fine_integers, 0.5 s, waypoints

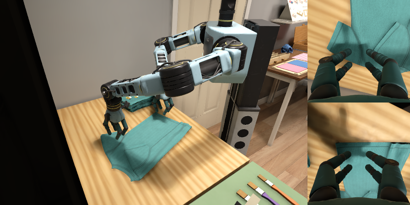R 324 45 68, -1 0 -100, -83 56 1, 32, tips 19 -25 131, 19 24 131, -19 24 131, -19 -24 131. L 532 266 77, 2 -2 -100, -83 56 -3, 32, tips 18 24 131, 19 -24 131, -19 -24 131, -19 24 131. Base. Camera 323 979 651, 5 -87 -50, -100 -5 0
32433,4496,6818,14674,-27743,-103,3243,1892,-2456,13114,1857,2407,13114,-1857,2424,13093,-1857,-2442,13121,53205,26561,7672,-14666,27716,-441,3196,1816,2421,13147,1857,-2396,13131,-1857,-2406,13118,-1857,2396,13117,0,0,0

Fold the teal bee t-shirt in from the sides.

35745,2083,3258,14672,-27763,-62,3258,1893,-2435,13110,1857,2465,13133,-1857,2434,13087,-1857,-2453,13128,58126,22280,3878,-14708,27772,21,3191,1817,2442,13151,1857,-2379,13141,-1857,-2367,13148,-1857,2369,13127,-4,-6,2
